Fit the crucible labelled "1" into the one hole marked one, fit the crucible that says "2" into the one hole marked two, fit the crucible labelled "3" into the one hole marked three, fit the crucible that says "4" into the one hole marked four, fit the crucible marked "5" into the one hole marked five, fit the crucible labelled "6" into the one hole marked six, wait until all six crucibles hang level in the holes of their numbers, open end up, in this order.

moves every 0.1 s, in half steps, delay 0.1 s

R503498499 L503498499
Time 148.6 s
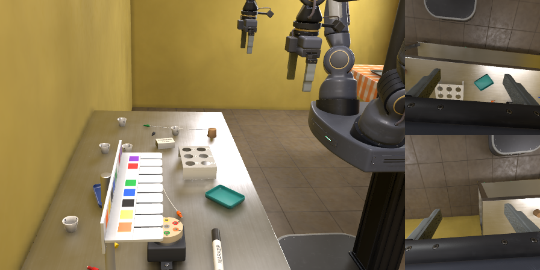C522 R545572667500600500513500401110e618491651 L563564504500600500513500401110e639490492

B503503499
B511509495
B521518491
B530526487
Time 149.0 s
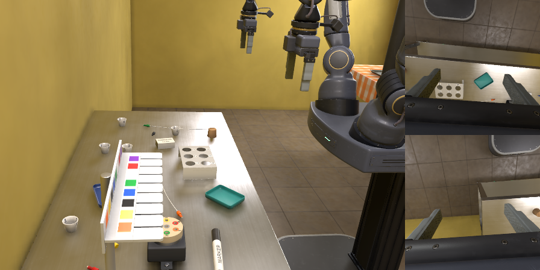C522 R543572665500600499512499401110e615491647 L559563501500600500512500401110e634490488

B537532484
B543537482
B546539481
B545538481
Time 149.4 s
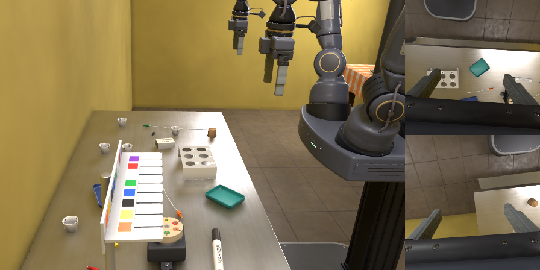C522 R531572652500600500507500400110e603491631 L538564487500600500507500400110e614490472

B544537481
B539533483
B532527487
B522519491
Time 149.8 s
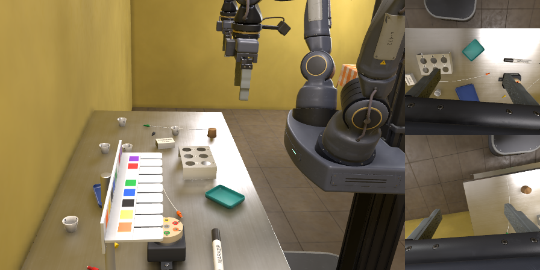C522 R520572642500600500502500400110e591491617 L519564477501600500502500400110e594490457

B511510495
R505500504 L505498504
hold
hold
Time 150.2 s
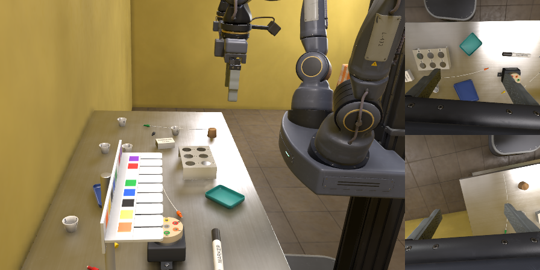C522 R519572641500600500501500400110e590491615 L517563476500600500501500400110e591490455

hold
hold
hold
hold
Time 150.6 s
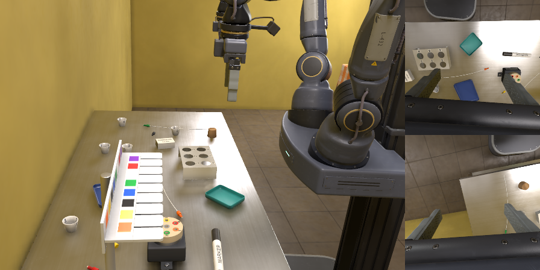C522 R518572640500600500501500400110e589491615 L516564476500600500501500400110e590490455

hold
hold
R490510483499496502496 L486508512501500503497
R477524466498490504489 L469520526500502504500
R467536451498484504500 L455528539499502506493
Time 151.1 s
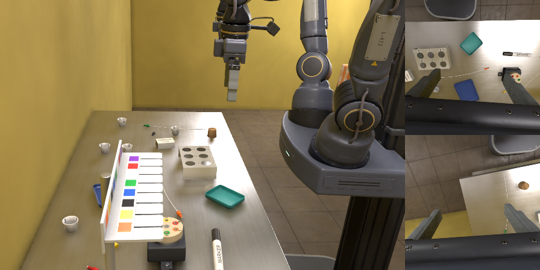C522 R517574638499600499503499400110e587492616 L514565477499600500501500400110e586490456

R459540443498482504481 L447532547501502509487
R455548433498480506500 L438538554501504509500
R452550429499478506492 L434540557501504509495
R451552427499478506500 L432540558502504512500
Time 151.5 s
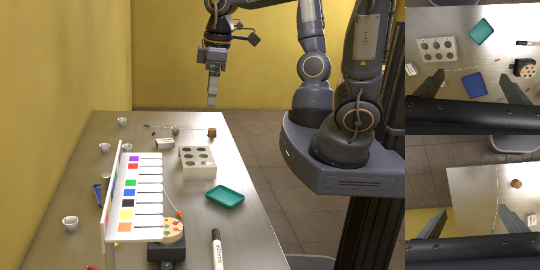C522 R507584625496600498517499402084e579494617 L501573488494600500498500400092e572491461

R450550428497478507492 L434540557502504512494
R450550428497478507500 L434542557502502512500
R450552428497478507492 L431542559502502512495
R450554428497478507500 L430540557502504512500
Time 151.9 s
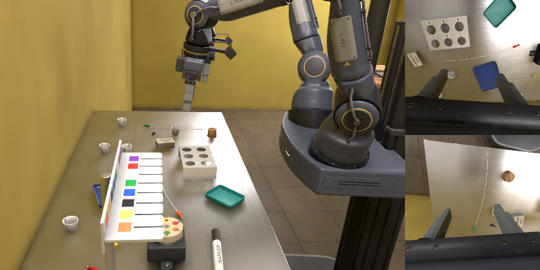C522 R496595610492600496534499406068e566498617 L486582501487599501496500400081e557496468

R452554429498478506495 L432540556502504512494
R455558433498478506500 L434540557500502511500
R459562439497478507500 L434540557500502511495
R463564445497480507500 L431542559502504512500
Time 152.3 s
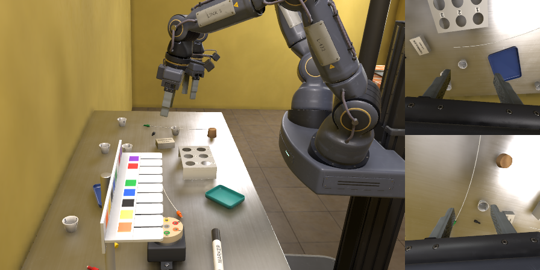C522 R485608595490599492549498413062e551505615 L471592514480598501494500400070e544504479

R470560454499482506500 L432540556502504512495
R476550464499484506500 L433542554502504512500
R483540473498488504500 L435546555502504512497
R491522485 L438554552502504512500
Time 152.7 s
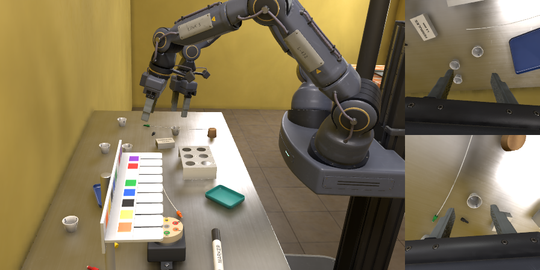C522 R478621586487599490560500420062e541513613 L456601526472596503491501400062e533515489

R500506496499498502500 L443560547500502511500
L453562539500502511500
R503498499 L462560532502502510500
L471554522501502507500
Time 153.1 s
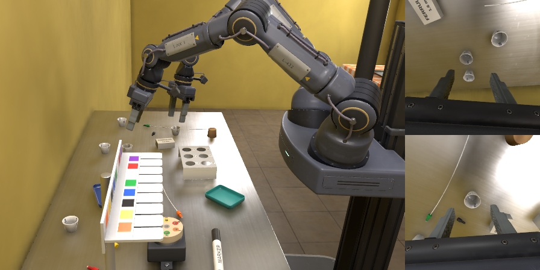C522 R477623585486598489562500421062e540513613 L444615537466594504489500401062e525528498

L478540515499502506500
L490520509500502504500
hold
L502498496
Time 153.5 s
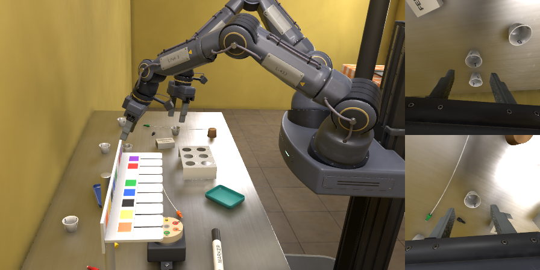C522 R477623585486598489562500421062e540513613 L440622540463593504488500401062e523533501

hold
hold
L503498499
R503496497
L505496498
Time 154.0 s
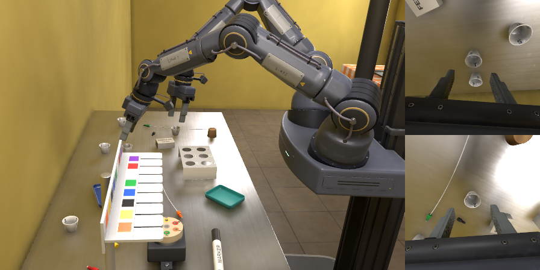C522 R477623585486598489562500421062e540513613 L440622540463593505488500401062e523533501

hold
hold
L501498498
hold
L501508498
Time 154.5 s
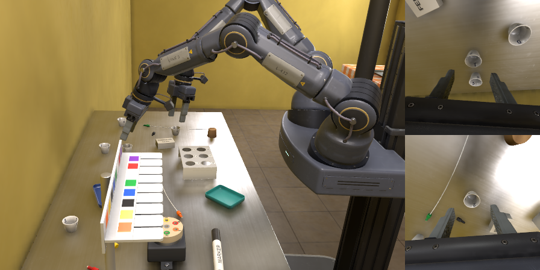C522 R477623585486598489562500421062e540513613 L440622540463593505488500401062e523533501

L501524498
L499534497
L498536499
L498532499
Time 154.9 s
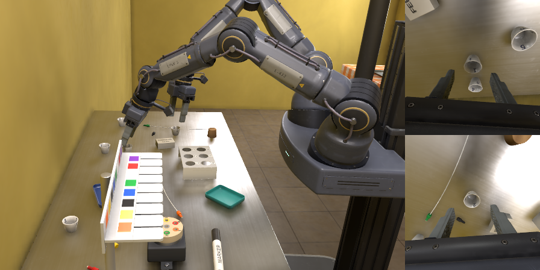C522 R477623585486598489562500421062e540513613 L440629540463593504488500401062e521537502

L501522498
L501512498500500500460
L503506499500500500460
L503502499500500500460
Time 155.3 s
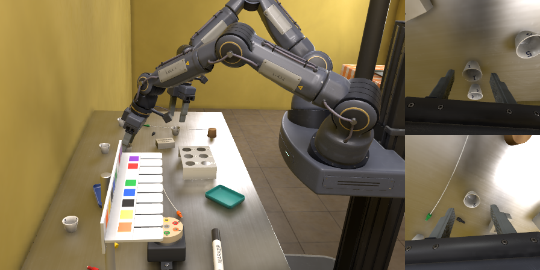C522 R477623585486598489562500421062e540513613 L439633540463593504488500401062e520539502

hold
L503498499502500501460
L503498499502500501460
L503498499500500500490
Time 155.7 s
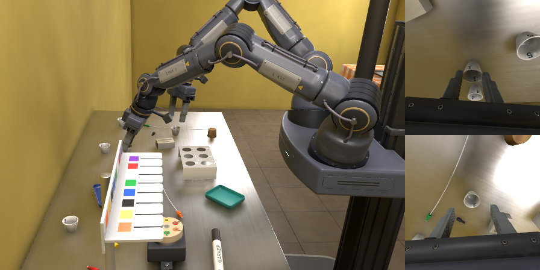C522 R477623585486598489562500421062e540513613 L440633540463593505488500401034e520539502

L503498499500500500490
L503498499500500500490
hold
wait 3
L501476498
